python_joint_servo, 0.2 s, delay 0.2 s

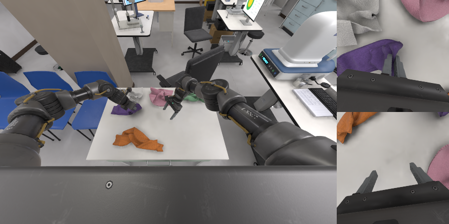R joints 69 -6 -115 29 -54 40 13, 552 1 850, -28 45 -85, 85 53 0, 88. L joints 63 37 -88 80 -52 -18 89, 590 252 867, 26 -20 -95, -57 -82 2, 8. Torso joints 872. Base. Camera 120 0 1554, 53 0 -85, 0 -100 0
right.servo_j([1.205, -0.112, -2.013, 0.501, -0.936, 0.694, 0.225])
right.gripper.move(0.088)
left.servo_j([1.099, 0.645, -1.533, 1.391, -0.901, -0.308, 1.549])
left.gripper.move(0.008)
torso.move(0.872)
base.move(0.000, 0.000, 0.000)

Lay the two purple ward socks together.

right.servo_j([1.205, -0.111, -2.012, 0.502, -0.937, 0.692, 0.225])
left.servo_j([1.074, 0.685, -1.450, 1.265, -0.908, -0.074, 1.588])
left.gripper.move(0.005)
